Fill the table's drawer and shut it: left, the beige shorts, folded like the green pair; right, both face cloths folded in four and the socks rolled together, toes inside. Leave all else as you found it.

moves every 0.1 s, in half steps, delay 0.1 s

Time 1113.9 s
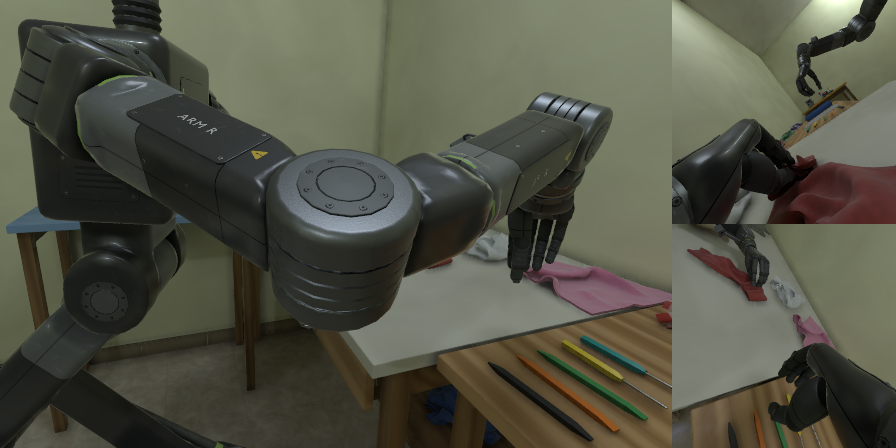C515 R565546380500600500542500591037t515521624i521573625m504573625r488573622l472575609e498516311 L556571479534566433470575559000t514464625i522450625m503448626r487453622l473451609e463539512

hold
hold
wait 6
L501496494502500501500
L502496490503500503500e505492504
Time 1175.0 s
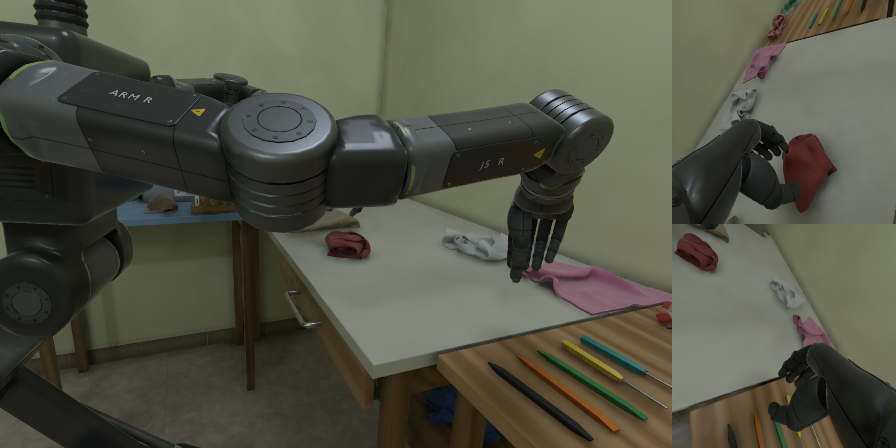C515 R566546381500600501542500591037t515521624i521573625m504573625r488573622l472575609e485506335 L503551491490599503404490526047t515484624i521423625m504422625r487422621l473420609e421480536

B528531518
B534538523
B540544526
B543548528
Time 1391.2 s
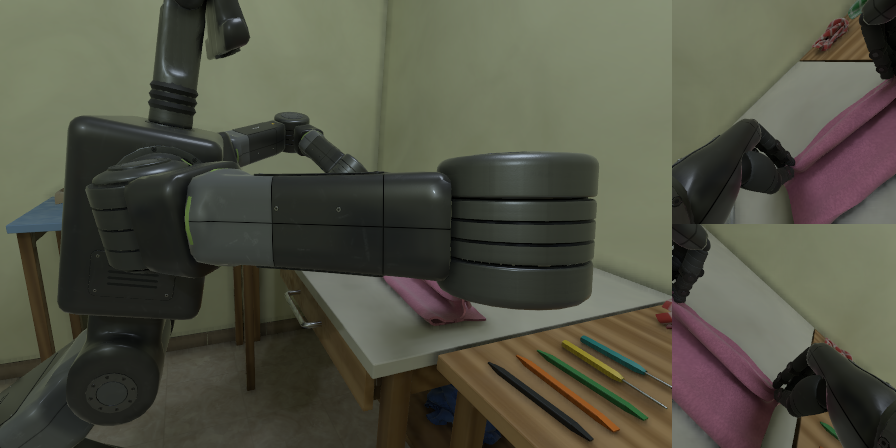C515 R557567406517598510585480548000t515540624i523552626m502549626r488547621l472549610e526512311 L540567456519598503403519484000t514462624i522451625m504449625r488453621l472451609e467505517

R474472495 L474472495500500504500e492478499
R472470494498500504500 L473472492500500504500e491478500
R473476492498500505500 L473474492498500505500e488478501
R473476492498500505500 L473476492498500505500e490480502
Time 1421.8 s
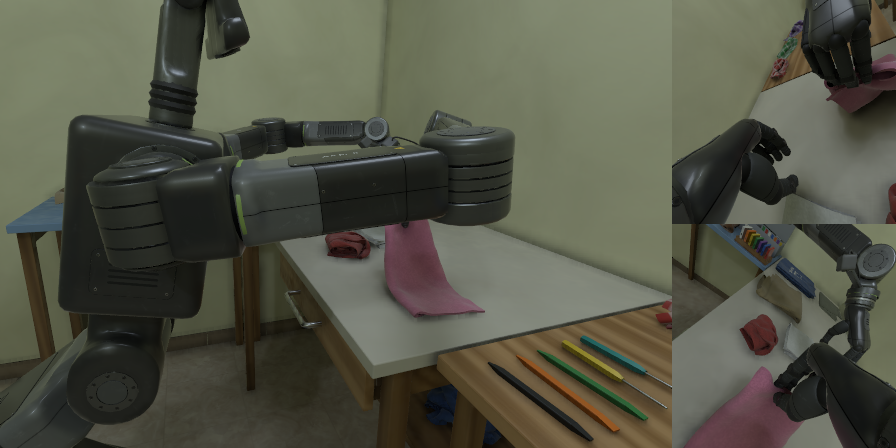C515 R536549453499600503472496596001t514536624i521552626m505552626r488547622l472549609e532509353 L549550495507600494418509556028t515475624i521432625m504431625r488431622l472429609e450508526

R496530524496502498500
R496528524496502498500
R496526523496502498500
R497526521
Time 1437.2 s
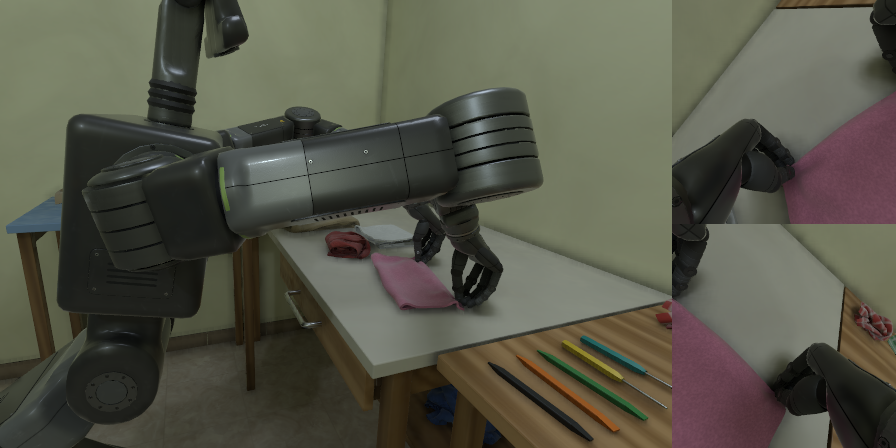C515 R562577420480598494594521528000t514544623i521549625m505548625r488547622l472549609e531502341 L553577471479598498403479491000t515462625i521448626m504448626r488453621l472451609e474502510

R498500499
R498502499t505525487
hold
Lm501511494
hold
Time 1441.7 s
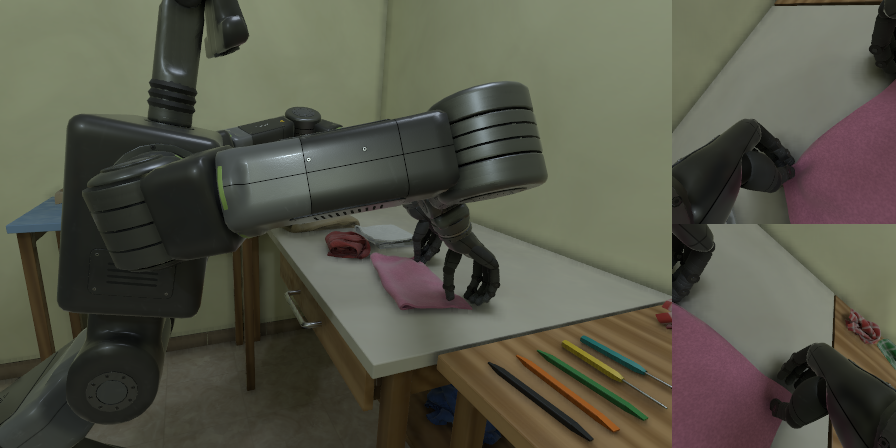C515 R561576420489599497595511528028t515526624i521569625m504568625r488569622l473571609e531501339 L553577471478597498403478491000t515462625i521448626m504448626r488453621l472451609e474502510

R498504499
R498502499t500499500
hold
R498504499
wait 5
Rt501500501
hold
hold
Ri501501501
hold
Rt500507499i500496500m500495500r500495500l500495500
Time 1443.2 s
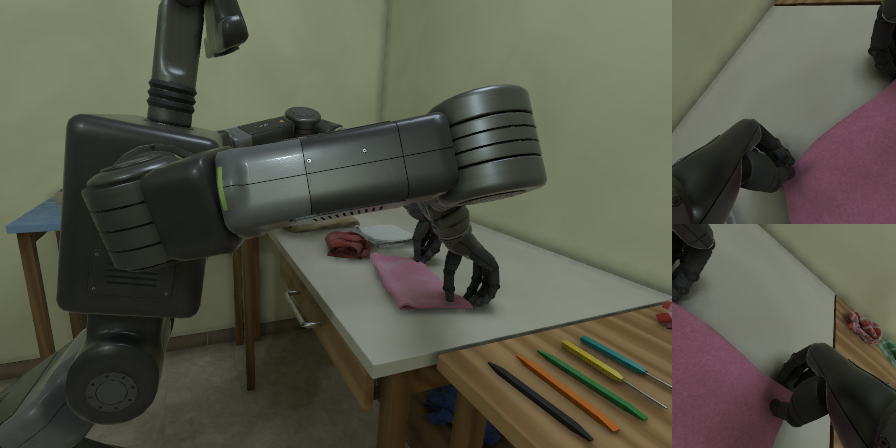C515 R561577420489599497595511528028t515525625i521568625m504568625r488569622l473571609e531502339 L553577471478597498403478491000t515462625i521448626m504448626r488453621l472451609e474502510

R496504498i500494500
Ri500494500m500495500r500494500l500495500
Rt500505500i500494500m500495500r500494500l500494500
R497502497i500494500m500495500r500494500
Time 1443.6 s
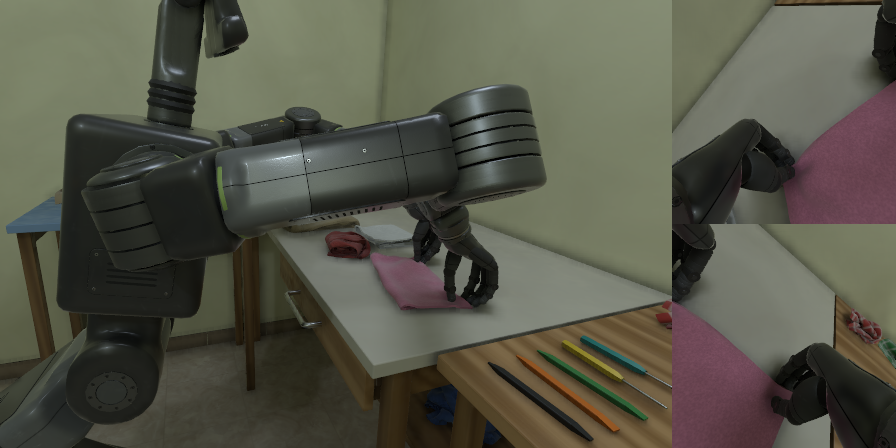C515 R561577420489599497595511528018t515530624i521562626m504563625r488563622l473565609e531502339 L553577471478597498403478491000t515462625i521448626m504448626r488453621l472451609e474502510

R497502497499500502500t500505500i500494500m500495500r500494500l500494500
R495502496498500504500t500506500i500493500m500495500r500494500l500494500
R495504498498500504500t500507500i500493500m500495500r500494500l500494500
R495504498498500504500t500507500i500493499m500494500r500494500l500494500
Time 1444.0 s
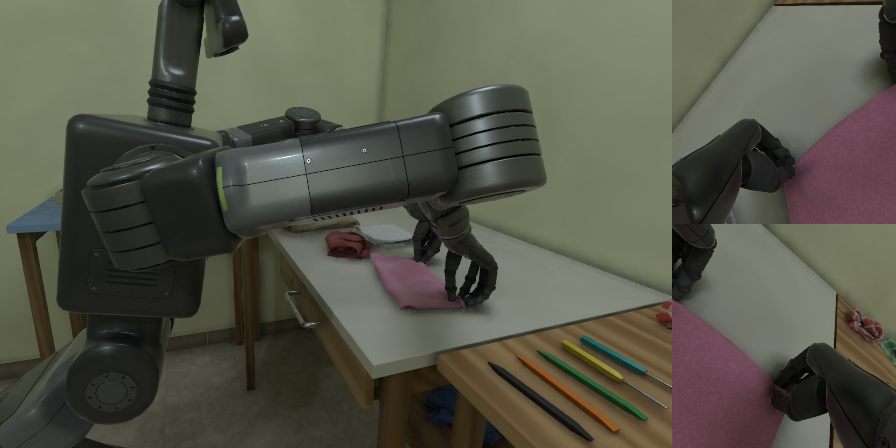C515 R560577420487599497595513528007t515534625i521555626m504557626r487555622l472557610e531502339 L553577471478597498403478491000t515462625i521448626m504448626r488453621l472451609e474502510

R493504497498500505500t500504499i500492498m500494500r500494500l500494500
R493504497498500505500t500502499m501493499r500495499l500494500
R493504497498500505500i499496499m501492499
R493502497t501518495i498491497m501496498
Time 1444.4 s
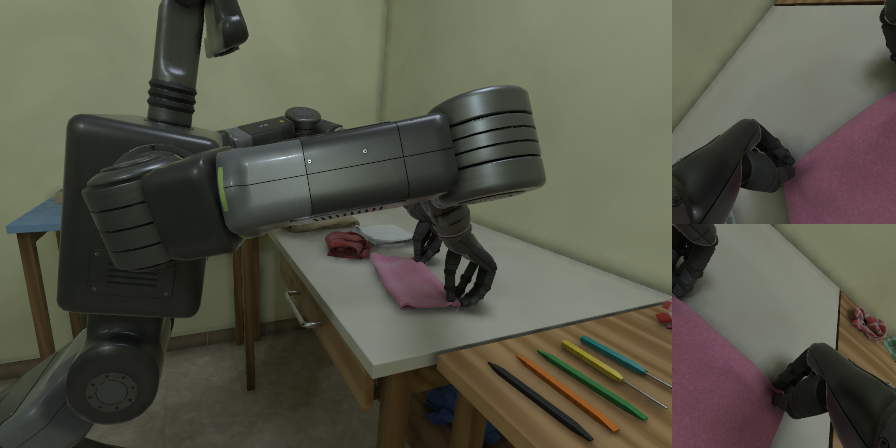C515 R560577420484599495595517528003t515533626i522551626m504551626r487548622l472550610e531502340 L553577471478597498403478491000t515462625i521448626m504448626r488453621l472451609e474502510

R493502497500500504500t503531489i498486494m500494496
R493502497500500504500t505539482i498481491m501492494
Rt504537482i497481491m501490494
hold
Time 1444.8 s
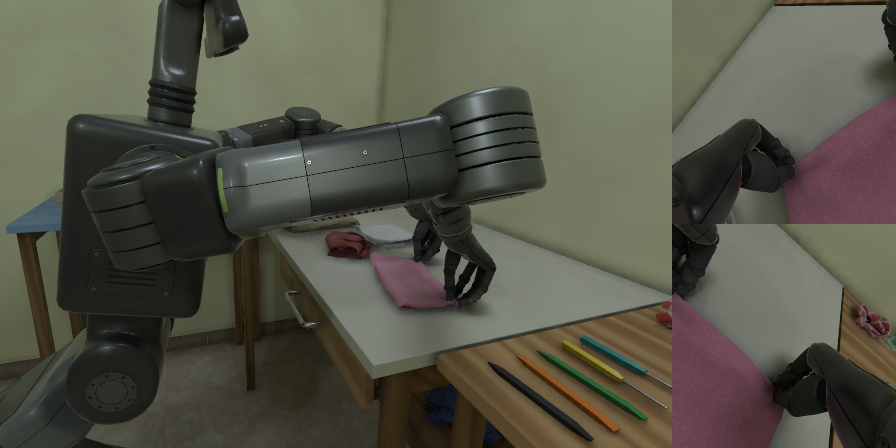C515 R559577420481598495594519528000t515538625i522550626m505552626r487547621l472549610e531502339 L553577471478597498403478491000t515462625i521448626m504448626r488453621l472451609e474502510

hold
R499504497
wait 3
R497494497499500497500 L495494498502504496500
R495484496500498496500 L492484499502506495500
R491476496500498496500 L492476499501506492500
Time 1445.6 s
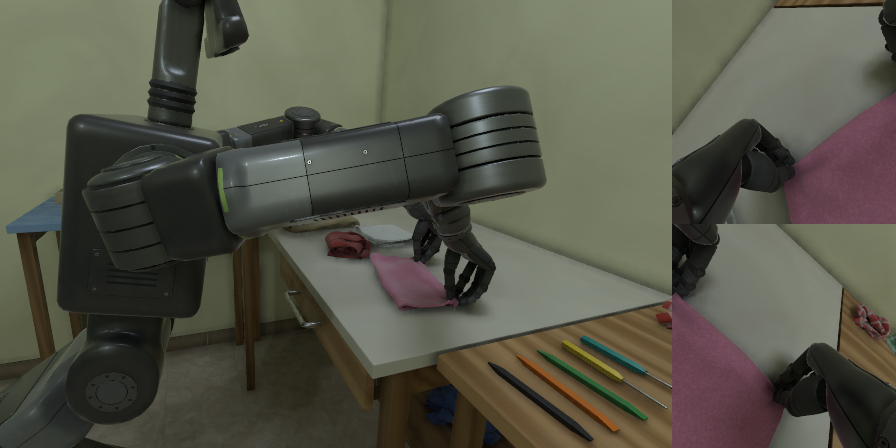C515 R559576420482598495594518528000t515538625i521550626m505552626r487547621l472549610e531502339 L553576471479598499403479492000t515461625i521448626m504448626r488453621l472451609e474502510

R490474498500498496500 L490472498500506491500
R489472500501498494500 L488470497500508491500
R490472498 L488472497501508492500
R486474496502500495500 L488474497501504494500
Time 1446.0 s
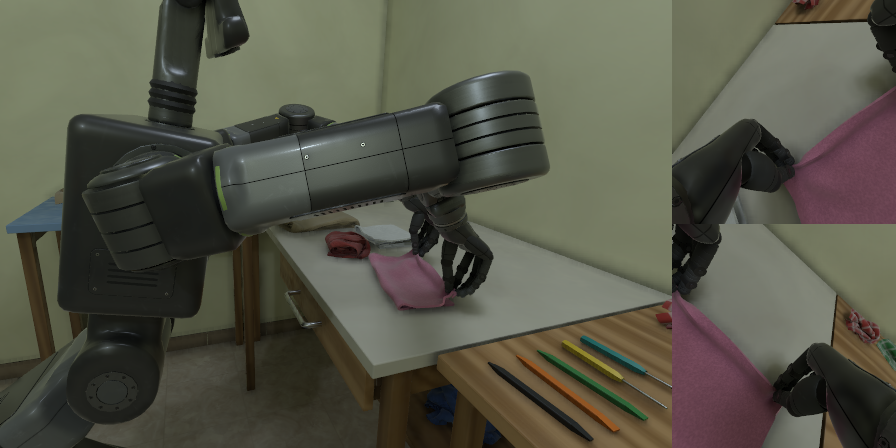C515 R557571419486599495594515530000t515538625i521550626m505552626r487547621l472549610e530499338 L551571471485599500401485497000t515461625i521448626m504448626r488453621l472451609e470500513

R486474496502500495500 L486472496500502496500
R484472497502500495500 L484470497500500496500
R482470496502500495500 L479470497501500494500
R477470496501500494500e494476495 L477472498501500494500e480484511
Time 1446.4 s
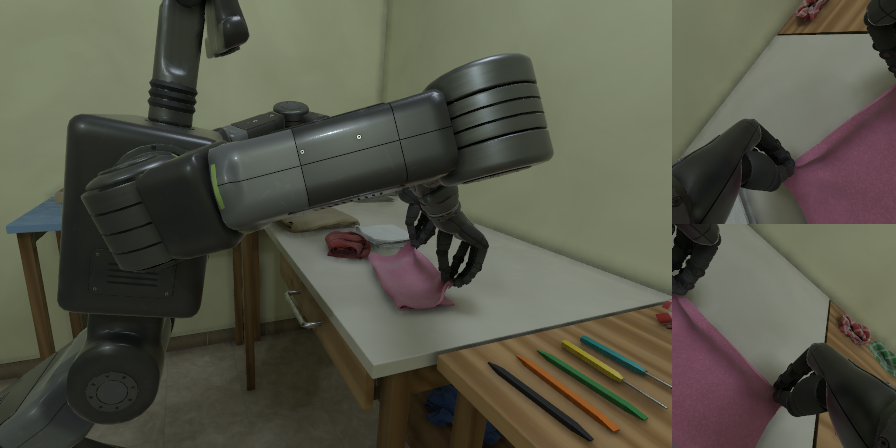C515 R554566419490599496595511530000t515538625i521550626m505552626r487547621l472549610e529496336 L548566471489599500401489498000t515458624i521452625m504447626r488453621l472451609e466498515

R476470496500500496500e491476496 L475472497500500496500e488490503
R474474495500500496500e491480496 L476472496500500496500e481488509
R474478495502500495500e494486493 L474476495500500496500e477494512
R476478496502500495500 L476478496501500494500e477494512
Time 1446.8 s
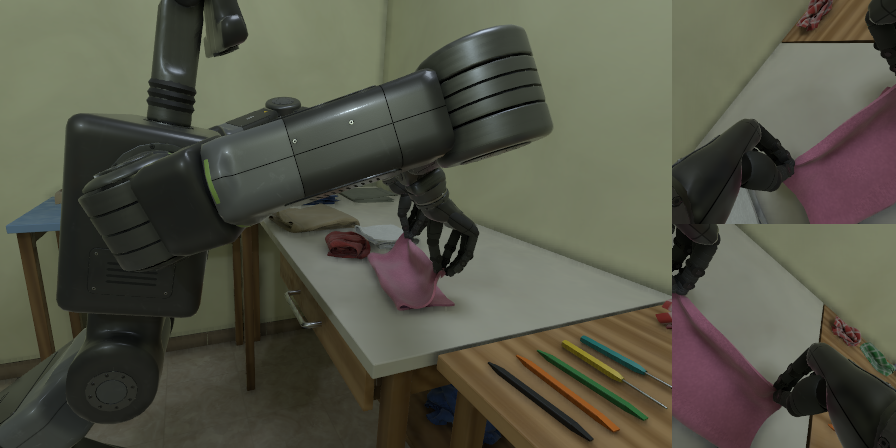C515 R550561418494600497595507530000t515538625i521550626m505553626r487547621l472549610e528492335 L544560470493600500400493498000t515458624i521452625m504447626r488453621l472451609e462496517

R474480495502500495500 L474480495501500494500e477496512
R474484495 L473484497500500496500e478494510
R474484495502500496500 L473486497500500496500
R474484495501500494500 L474486495500500496500
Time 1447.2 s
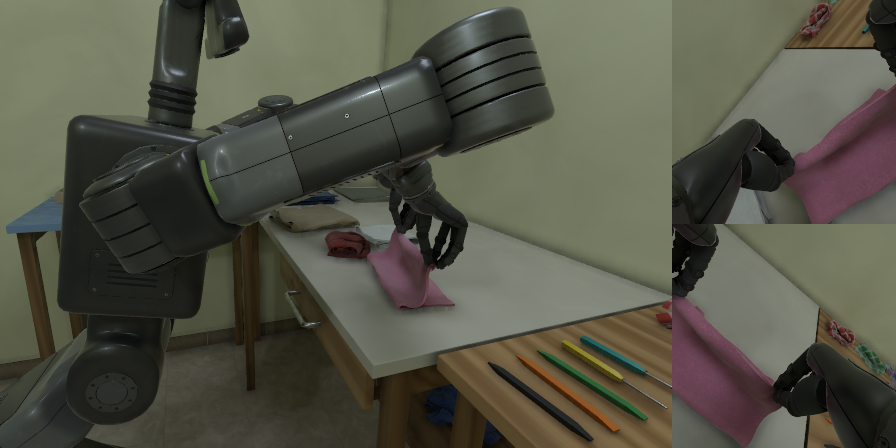C515 R545557418497600499595503530000t515538625i521550626m505553626r487547621l472549610e526489333 L539557470497600500400497498000t515458624i521452625m504447626r488453621l472451609e456494519

R472488494 L472486494500500496500
R471488496502500496500 L471488496500500496500
R471490496502500496500 L471490496500500496500
R469492495502500495500 L469490495500500496500
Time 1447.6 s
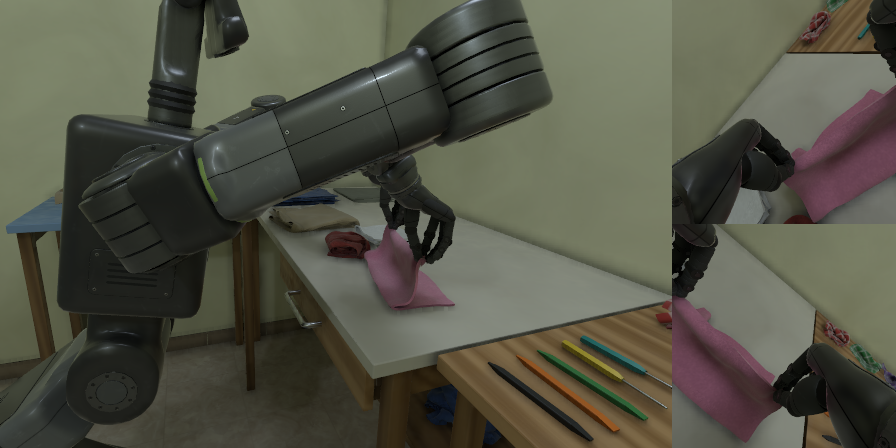C515 R539555417501600500596499530000t515538625i521550626m505553626r487547621l472549610e525486333 L533555469501600500400501498000t515458624i521452625m504447626r488453621l472451609e452494522

R468492494 L469490495502500496500
R468492494500500496500e493482506 L469492495502500496500
R469494495500498496500 L469496495500500496500
R480498495 L479498497
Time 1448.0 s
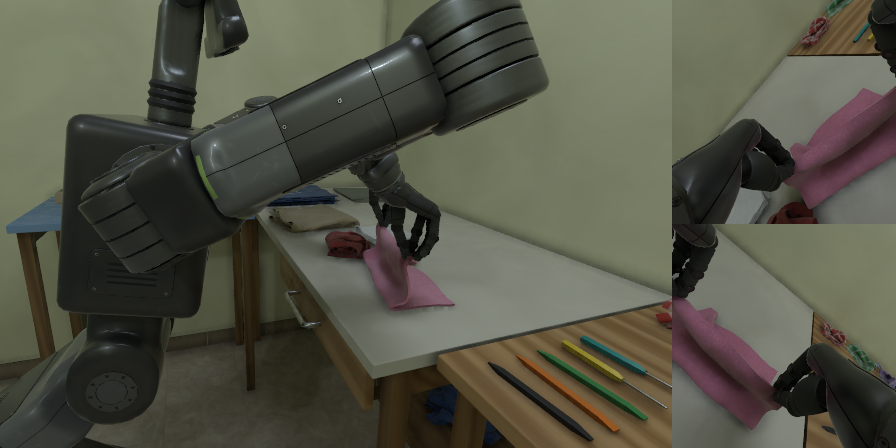C515 R533553416504600500595496530000t515538625i521550626m505553626r487547621l472549610e524484334 L527553468504600501400504498000t515458624i521451625m504447626r488453621l472451609e447495524

R493500497
hold
hold
hold
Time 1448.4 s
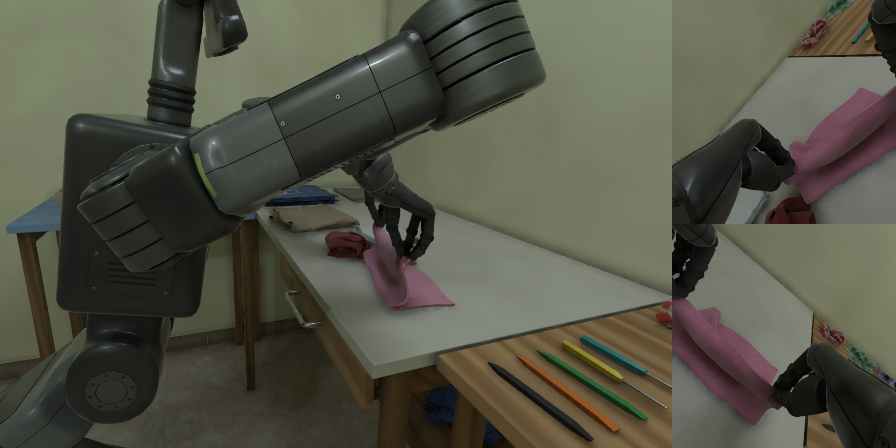C515 R532553416505600500595495530000t515538625i521550626m505553626r487547621l472549610e524483334 L526553468505600500400505498000t515458624i521451625m504447626r488453621l472451609e445496525

hold
R503486499501500498500 L503484499501500498500
R507474499 L507472499
R511466500503500499500 L510466498501498498500
R513464500503500497500 L512466497501498498500e503480493
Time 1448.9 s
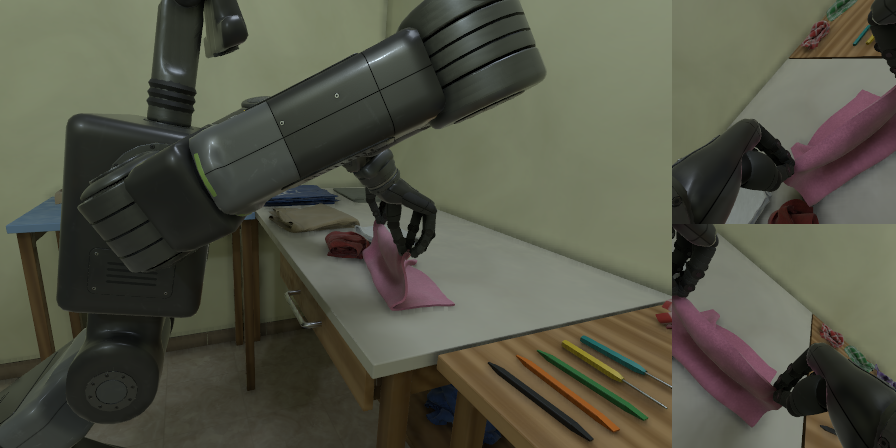C515 R533551416506600501595495530000t515538625i521550626m505553626r487547621l472549610e523482333 L527551468505600501400505498000t515458624i521451625m504447626r488453621l472451609e445495524

R514466498 L514466498501498498500
R514466498501498498500 L514464498500498496500
R516466499501498498500 L514464498
R518466499 L513466500
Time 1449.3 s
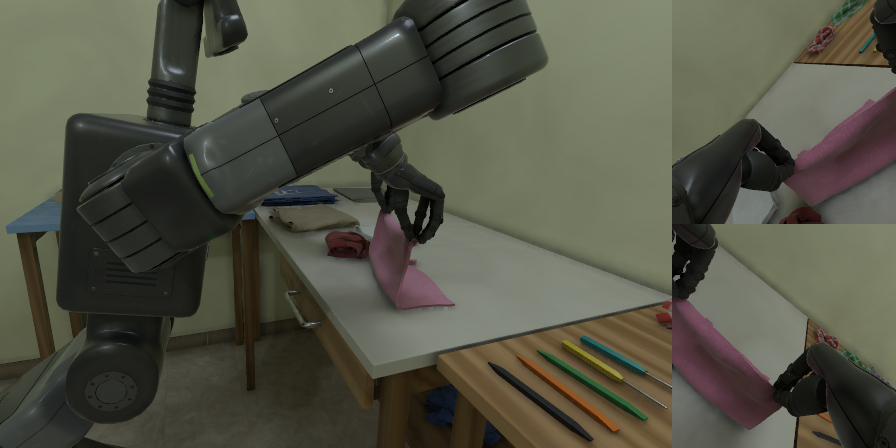C515 R536544416507600502595493531000t515538625i521550626m505553626r487547621l472549610e522481331 L530544468507600501400507496000t515458624i521451625m504447626r488453621l472451609e446491523

R518466499502500496500 L516466499501500498500
R520466500 L517466497502498496500
R522464499502498496500e491488491 L519464498
R523464497 L519464498499498497500
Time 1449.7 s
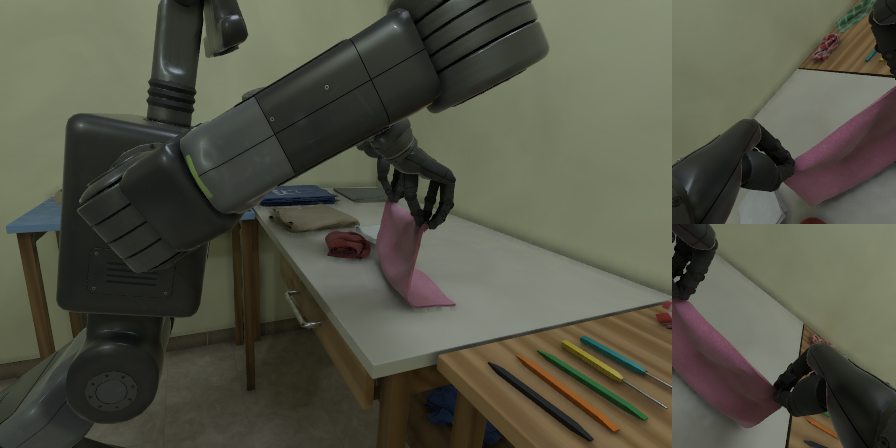C515 R540538417508600503595491531000t515538625i521550626m505553626r487547621l472549610e521479329 L533538468509600501400509496000t515458624i521451625m504447626r488453621l472451609e447489521

R526462496501496498500 L521462497499496497500e511480485
R528462497501496498500 L524460496
R530460496502496496500 L527460495502496496500
R533460495 L527460495
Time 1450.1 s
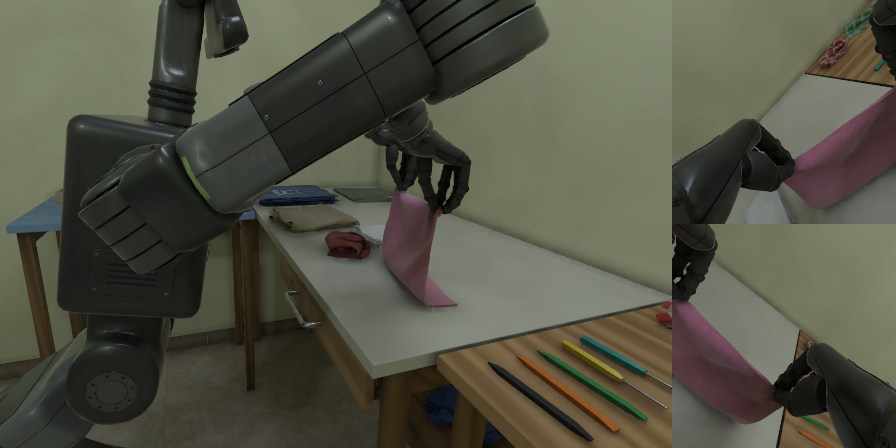C515 R546530417510599503594490533000t515538625i521550626m505553626r487547621l472549610e519478327 L538530468510599501401510493000t515458624i521451625m504447626r488453621l472451609e449485519

R535462496502498496500 L527462495502496496500
R533462495502496496500 L527462495
R533464495 L527464495499496497500
R533464495501496498500 L527464495500496496500
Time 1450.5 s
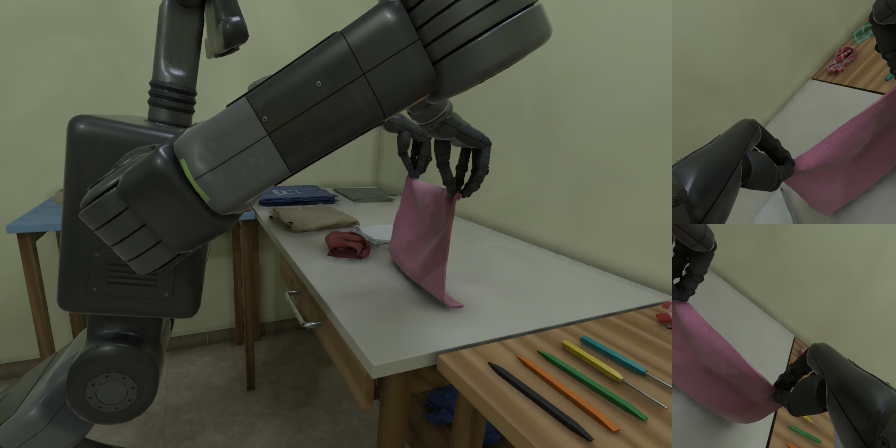C515 R553523416512599504593488535000t515538625i521550626m505553626r487547621l472549610e519478326 L544523467512599502401512491000t515458624i521451625m504447626r488453621l472451609e453482515

R530468496501496498500e497496497 L524468496
R528470495502496496500 L522468495502498496500
R527472495 L520470494501496498500
R527474495501498498500 L520472494499496497500
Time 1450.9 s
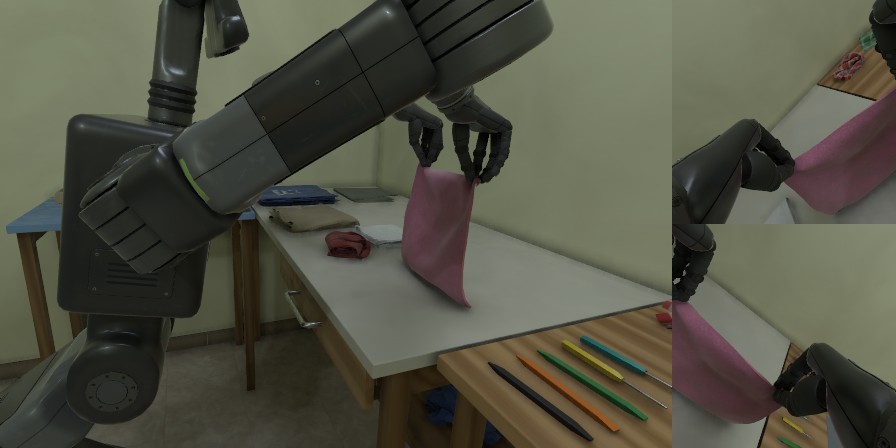C515 R560516416513599505592486538000t515538625i521550626m505553626r487547621l472549610e518477325 L550516467514599502402514489000t515458624i521451625m504447626r488453621l472451609e457480512

R527474495501496498500 L520474494e514484480
R524476496 L520476496501498498500e514486480
R522476495501496498500 L519476493502496496500
R522476495 L517478492
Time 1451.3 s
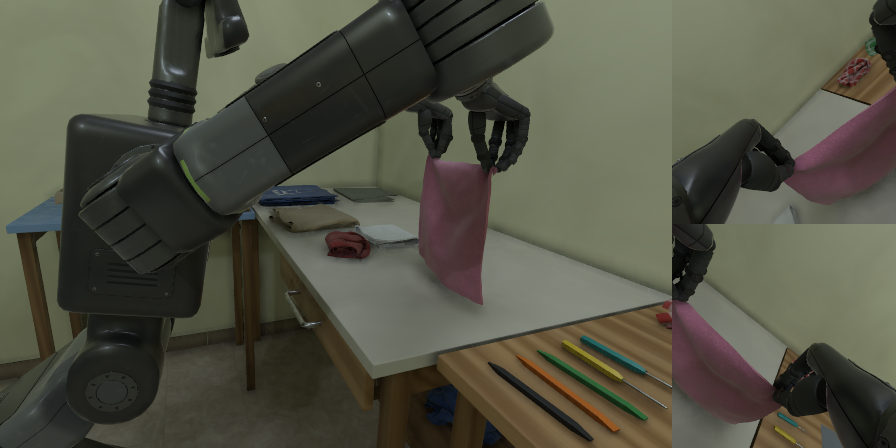C515 R566511415513599506591485539000t515538625i521550626m505553626r487547621l472549610e519477325 L554511466515599502402515487000t515458624i521451625m504447626r488453621l472451609e459477508

R524476496502496496500 L517476492501496498500
R522480495 L516478494501496498500
R520482494501498498500 L516480494
R520482494501496498500 L514482493501496498500
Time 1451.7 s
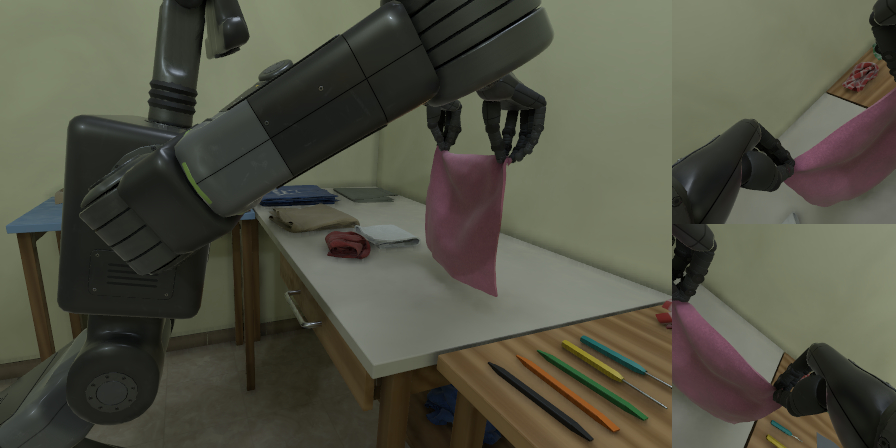C515 R571507414515599507590484541000t515538625i521550626m505553626r487547621l472549610e519478326 L558507464516599503403516484000t515458624i521451625m504447626r488453621l472451609e462475505

R520482496 L514484493
R518484495501498498500t504535483 L512486492499496497500
R511490496501498498500e499496502 L506490496
hold
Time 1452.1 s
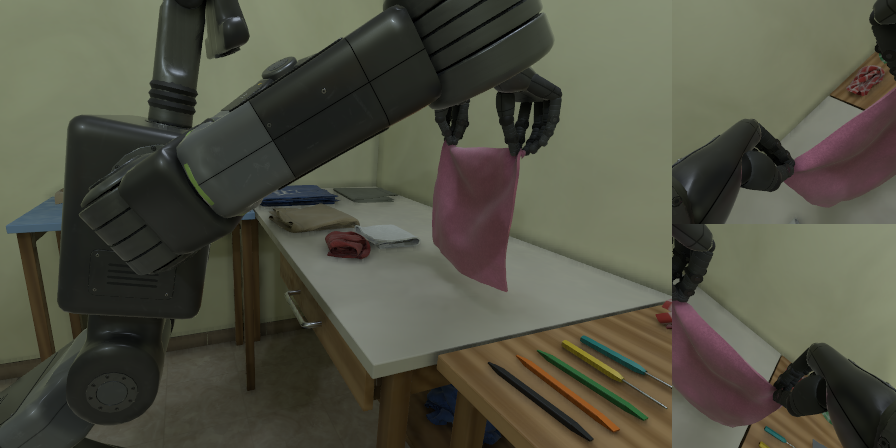C515 R575504414515599508589483543000t515539625i521550626m505553626r487547621l472549610e520478326 L562504463517599504403517482000t515458624i521451625m504447626r488453621l472451609e465474501

hold
L498500499
hold
hold
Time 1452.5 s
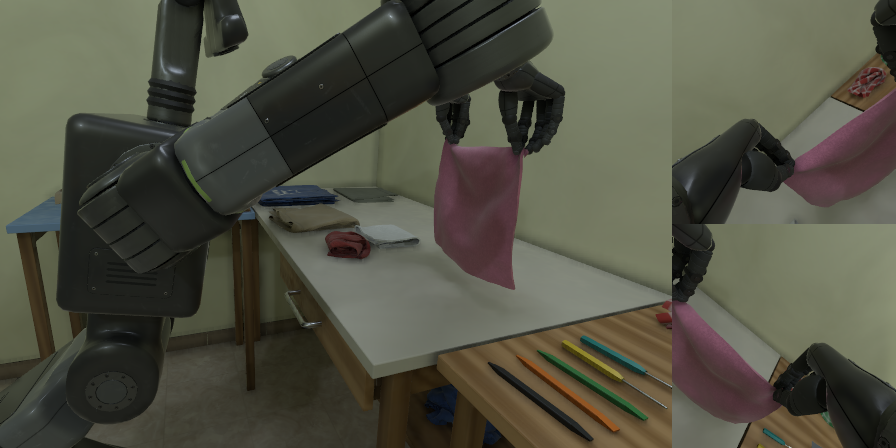C515 R576504413516598508588482544000t515539625i521551626m505553627r487547621l472549610e519478326 L562503463517598503403518482000t515458624i521452625m504447626r488453621l472451609e465474501

hold
hold
hold
hold
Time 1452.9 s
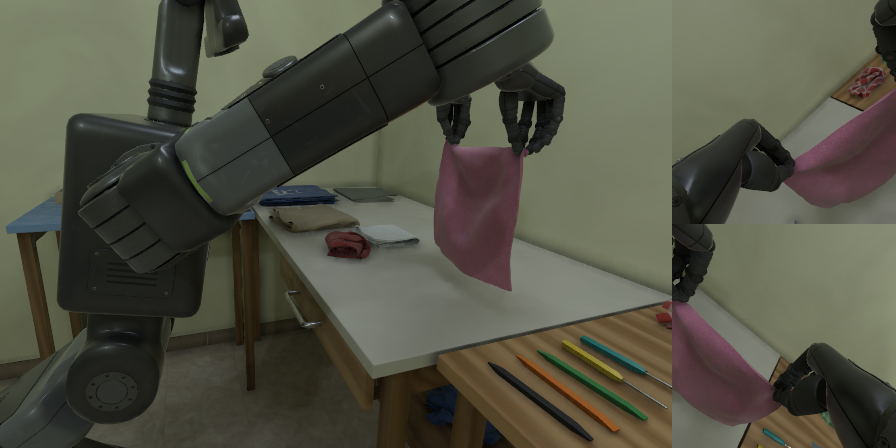C515 R576504413516598508588482544000t515539625i521551626m505553627r487547621l472549610e519478326 L562504463517598503403518482000t515458624i521451625m504447626r488453621l472451609e465474501

hold
hold
hold
hold
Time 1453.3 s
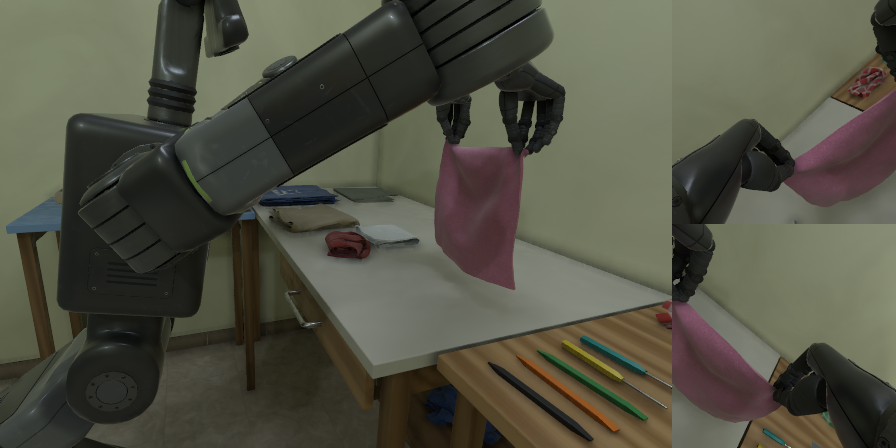C515 R576504413516598508588482544000t515539625i521551626m505553627r487547621l472549610e519478326 L562504463517598503403518482000t515458624i521452625m504447626r488453621l472451609e465474501

hold
hold
hold
hold
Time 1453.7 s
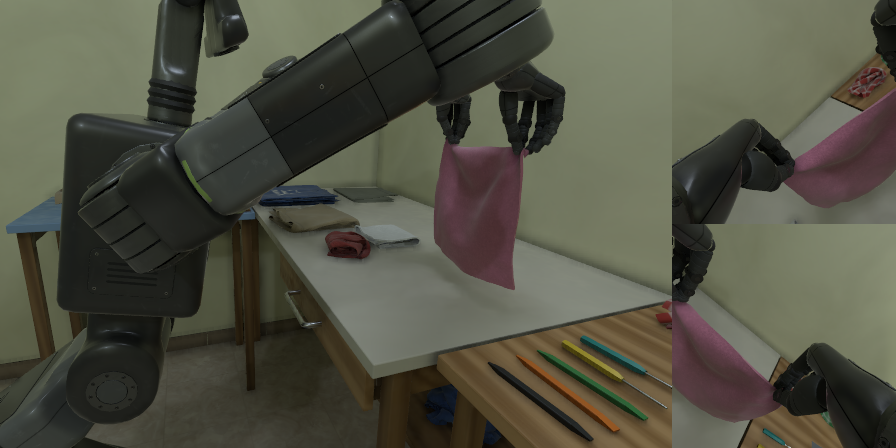C515 R576504413516598508588482544000t515539625i521551626m505553627r487547621l472549610e519478326 L562504463517598503403518482000t515458624i521452625m504447626r488453621l472451609e465474501

hold
hold
R496506498 L497508501
R497516497 L496518500
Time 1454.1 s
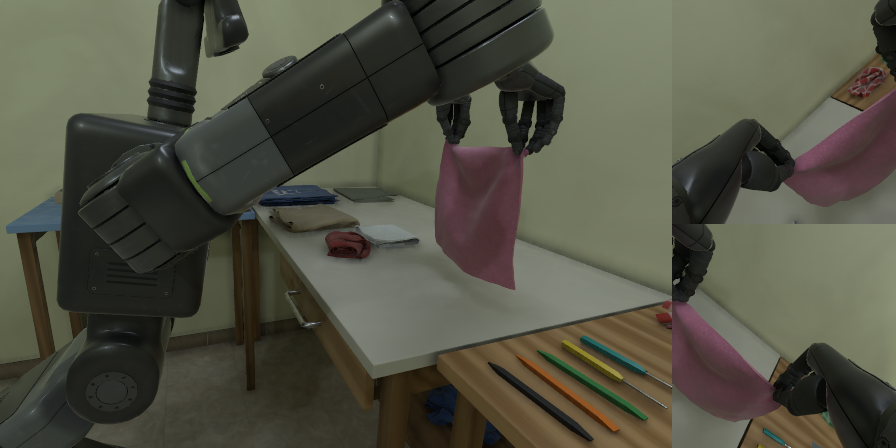C515 R576504413516598508588482544000t515539625i521551626m505553627r487547621l472549610e519478326 L562504463517598503403518482000t515458624i521452625m504447626r488453621l472451609e465474501

R497522497 L496522500
R495522496 L496520498
R494520495 L494520499
R494518495 L492518499502502501500
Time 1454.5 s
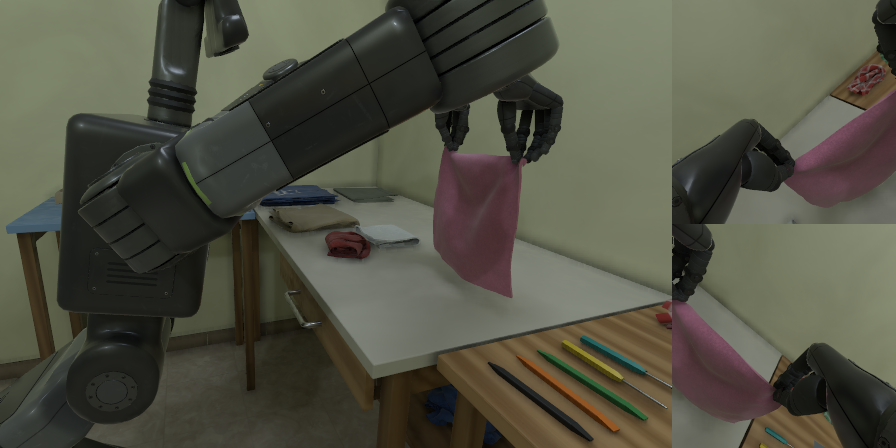C515 R576508413516598508588482544000t515539625i521551626m505553627r487547621l472549610e520479325 L562508463517598503403518482000t515458624i521452625m504447626r488453621l472451609e465475503

R494514495 L492516499
R493514497 L492516499
R491514496 L490514498
R487512494 L488510497499500502500
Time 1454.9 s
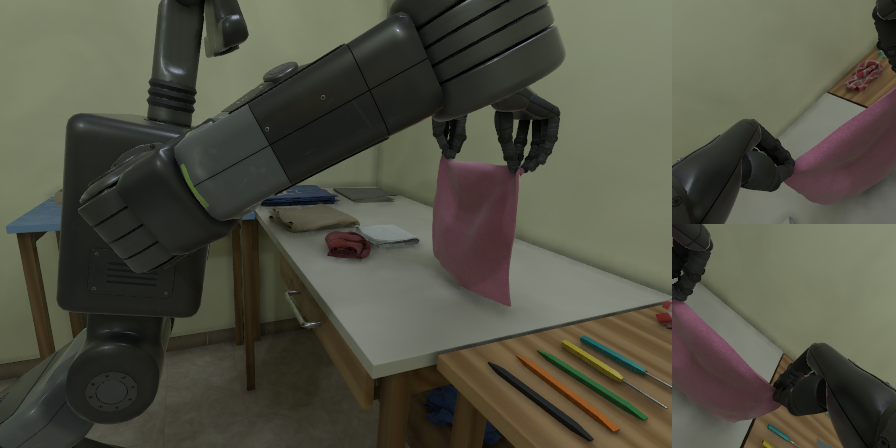C515 R575512412516598508588482544000t515539625i521551626m505553627r487547621l472549610e520481323 L561512463517598504403517483000t515458624i521452625m504447626r488453621l472451609e465477504

R484510493499500502500 L482508496e492496503
R480508491 L478508495
R476508491 L475508493
R473508492 L475508493499500502500
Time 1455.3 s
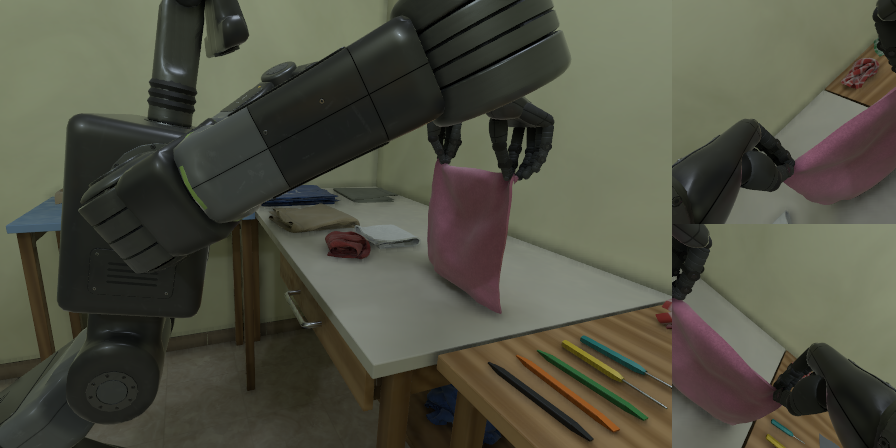C515 R572515411515599508588483544000t515539625i521551626m505553626r487547621l472549610e520482321 L558515462516599503403517483000t515458624i521452625m504447626r488453621l472451609e463476505

R473508492499500502500e495498491 L475508493
R475510493e495498491 L473510492
R475514493e495498491 L472514494501500503500
R473516492499500502500 L472516494
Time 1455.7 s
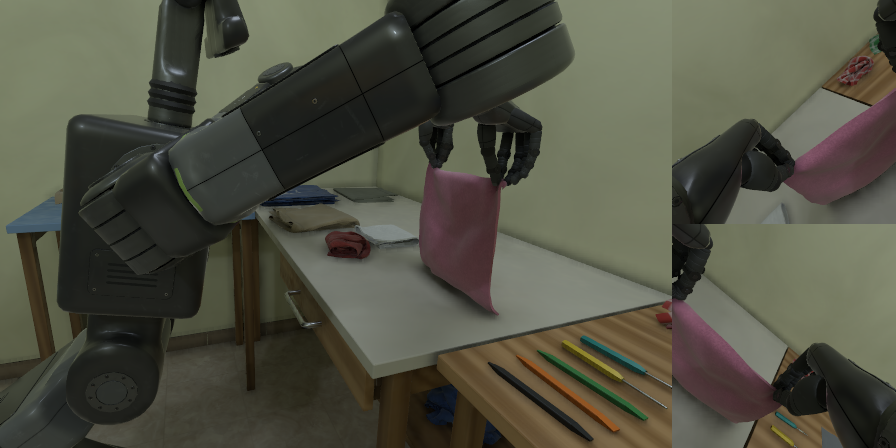C515 R567517410514599507589484544000t515539625i521551626m505553626r487547621l472549610e519482318 L553517461516599503403516482000t515458624i521452625m504447626r488453621l472451609e461477507

R471518491 L473520492
R471520491498500504500 L471522491499500502500
R471524491 L470524493498500504500
R468526492 L468524492
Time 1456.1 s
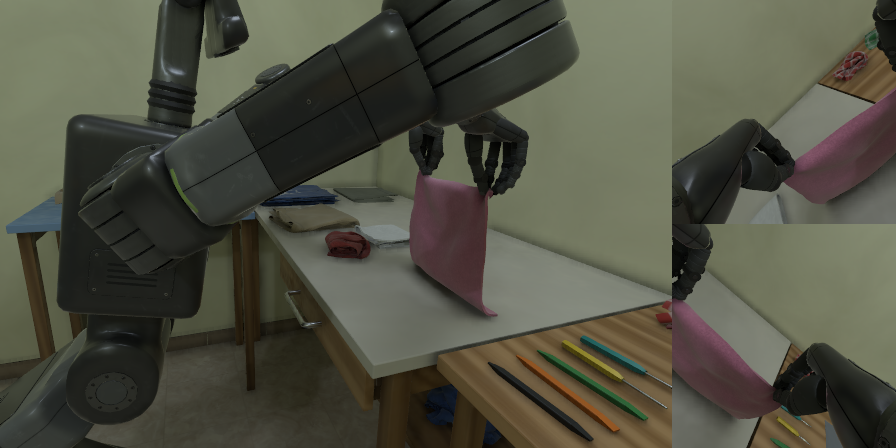C515 R561521408513599507589485544000t515539625i521551626m505553626r487547621l472549610e518482316 L547521459514599503403515483000t515458624i521452625m504447626r488453621l472451609e459478509

R468526492499500502500 L468526492501500503500e490500507
R469526490498500504500 L468526492501500503500
R469526490 L470526493498500504500
R471526491 L471526491498500504500
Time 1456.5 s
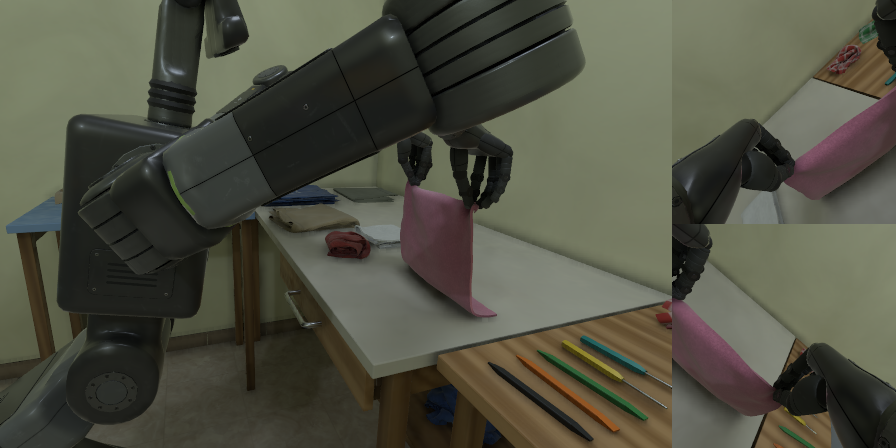C515 R555527406511599506589487544000t515539625i521551626m505553626r487547621l472549610e518483313 L541527458513599503402513482000t515458624i521452625m504447626r488453621l472451609e457478511

R471524491499498502500 L471526491
R473522492498498504500 L473524492501500503500
R473522492498500504500e497498497 L472522494
R475522493 L474520495
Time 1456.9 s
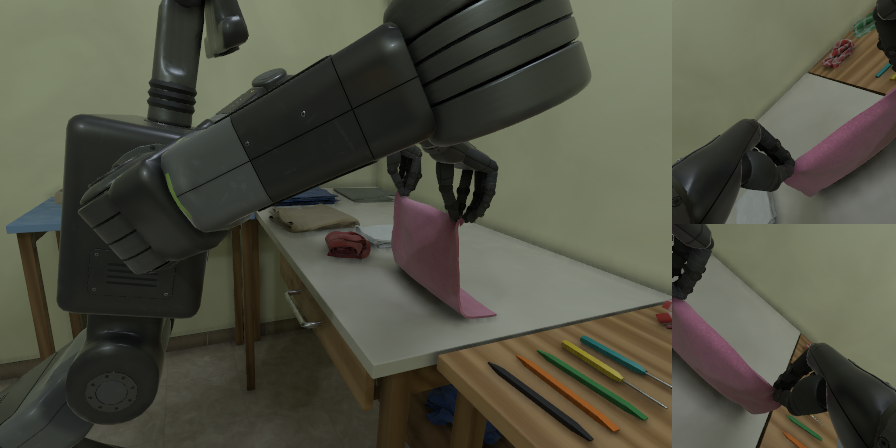C515 R550532405510599506589489544000t515539625i521551626m505553626r487547621l472549610e518485311 L536533456511599502402511482000t515458624i521452625m504447626r488453621l472451609e456480512

R475520493497500501500 L474520495499500502500
R475520493 L475520493500500504500
R475520493499500502500 L475520493
R475520493 L475520493
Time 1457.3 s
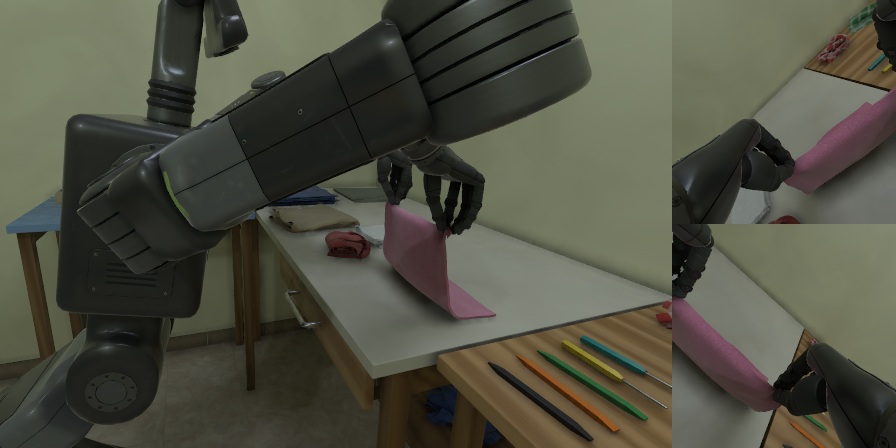C515 R545537403509600504589490544000t515539625i521551626m505553626r487547621l472549610e518485311 L530537455509600502402509482000t515458624i521452625m504447626r488453621l472451609e455481513

R475518493498500504500 L476518494499500502500e497500503
R476518494 L476518494e497500503
R476518494 L476518494499500502500e497500501
R477518492499500502500 L476518494
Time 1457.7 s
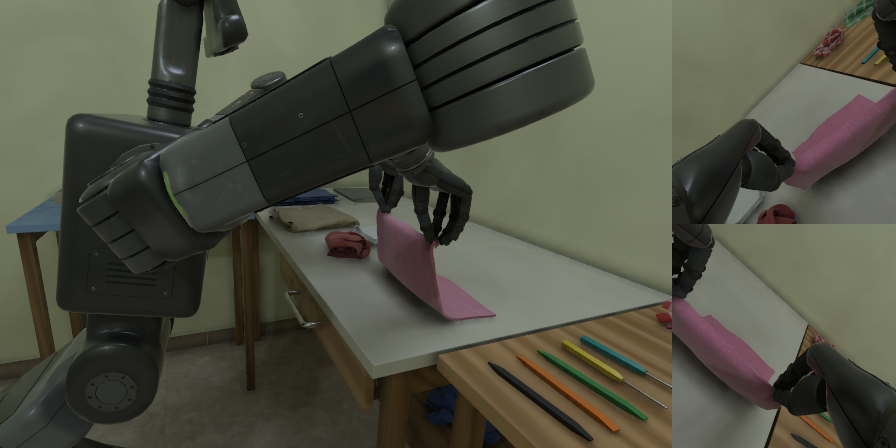C515 R540542402507600503589492544000t515539625i521551626m505553626r487547621l472549610e518486310 L526542453508600502402508482000t515458624i521452625m504447626r488453621l472451609e455481514

R477516492 L476516494499500502500
R478516495499500502500 L478516495500500504500
R478518495 L478518495
R480516495499500502500 L480516495
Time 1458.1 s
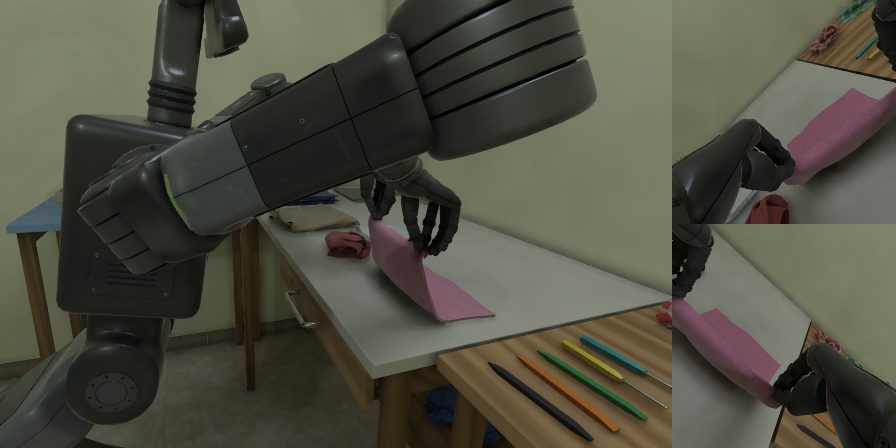C515 R535546401506600503590493544000t515539625i521551626m505553626r487547621l472549610e519487310 L521546452506600501402506482000t515458624i521452625m504447626r488453621l472451609e455482514

R486508496 L486510498
L494502499
hold
R498498499
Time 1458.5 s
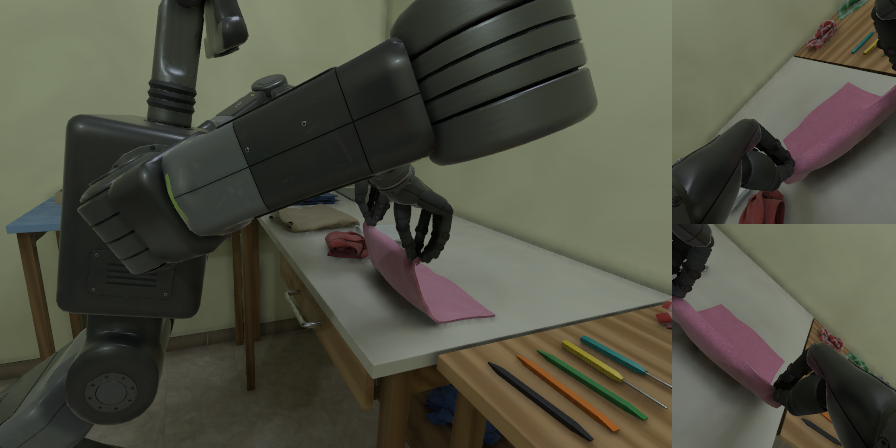C515 R533548400505600503590494544000t515539625i521551626m505553626r487547621l472549610e519488310 L519548451505600501402505482000t515458624i521452625m504447626r488453621l472451609e455483515

R500500500 L500498500
R508502501500498500500 L505502502500498500500
R517506506500496500500 L511506505
R521508507 L515508507500498500500
R523510508500496500500e503500508 L516508507500498500500
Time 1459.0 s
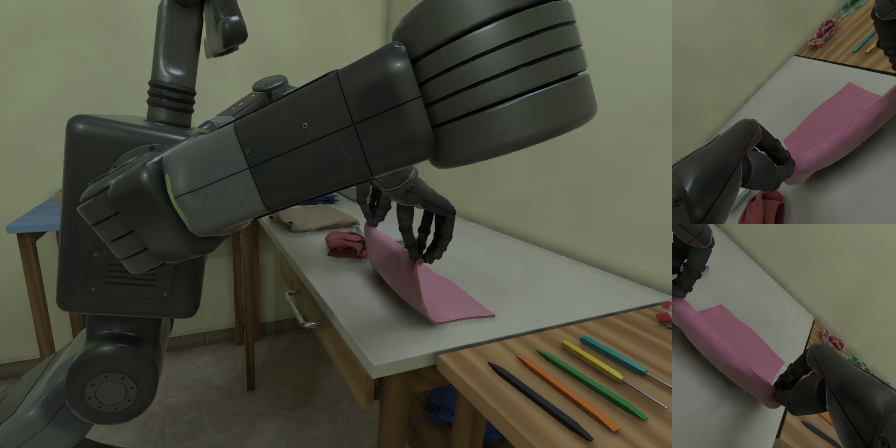C515 R535549401505600503589494545000t515539625i521551626m505553626r487547621l472549610e520489310 L520549452505600501402505482000t515458624i521452625m504447626r488453621l472451609e456483514

R520508509e505504509 L518508508500496500500
R520506509500498500500e506504507 L518506508
R523508508500498500500e507510508 L518508508500498500500
R524506509500496500500 L519506506500498500500
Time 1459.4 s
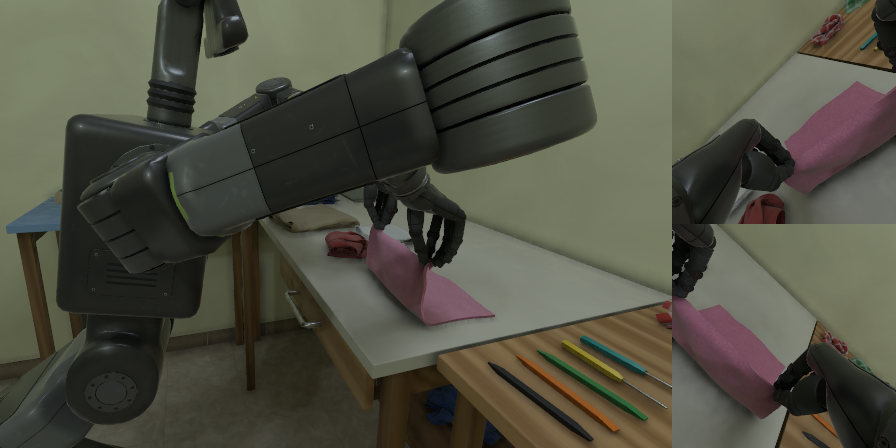C515 R539551403504600503588495547000t515539625i521551626m505553626r487547621l472549610e521490312 L524551454505600501402505479000t515458624i521452625m504447626r488453621l472451609e458485514

R523508508 L521508507
R523506508 L521506507500498500500
R523506508 L521504507
R523506508 L523504508
